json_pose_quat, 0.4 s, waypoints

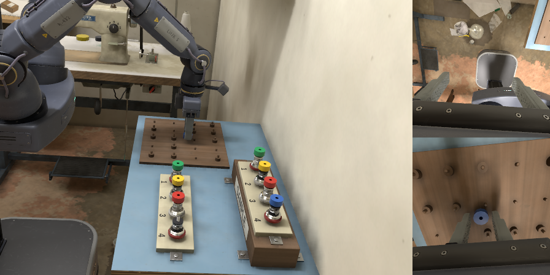R 535 -143 881, 0 0 -100, -2 -100 0, 36. L 356 207 1123, 0 0 -100, 0 -100 0, 110. Base. Camera 430 -1270 1451, 13 88 -46, 99 -9 11
{"right": {"position": [0.535, -0.143, 0.881], "rotation": [0.000, -1.000, 0.012, 0.002], "gripper": 0.036}, "left": {"position": [0.356, 0.207, 1.123], "rotation": [0.000, -1.000, 0.000, 0.001], "gripper": 0.110}, "base": [0.000, 0.000, 0.000]}

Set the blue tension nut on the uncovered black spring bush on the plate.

{"right": {"position": [0.535, -0.143, 0.878], "rotation": [0.001, -1.000, 0.011, 0.002], "gripper": 0.019}}
